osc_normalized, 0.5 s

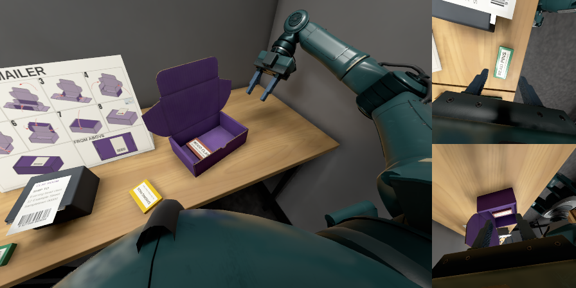R 498 -279 158, -26 58 -77, -92 -39 2, 50. L 261 450 86, 0 0 -100, -100 -2 0, 66. Base. Head -16 48. Camera 105 -22 400, 65 -19 -74, -28 -96 0

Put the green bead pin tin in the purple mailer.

[0.000, 0.000, 0.000, 0.000, 0.000, 0.000, 0.09, 0.032, -0.031, -0.339, 0.001, 0.000, -0.014, -0.01, 0.000, 0.000, 0.000, 0.000, 0.000]
